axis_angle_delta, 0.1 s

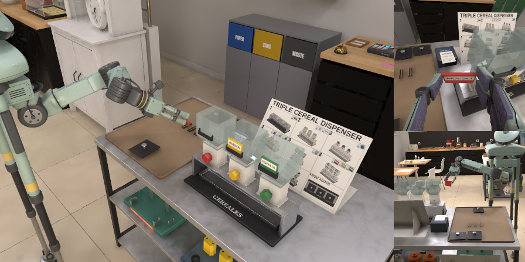R 576 -528 292, 77 -33 -54, -33 -94 10, 59. Base. Camera -106 -1322 892, 59 60 -54, 72 -70 0

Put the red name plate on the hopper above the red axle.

position: -1.8 -4.8 1.6; rotation: -0.15 0.00 0.99 7.6; gripper: 5.0
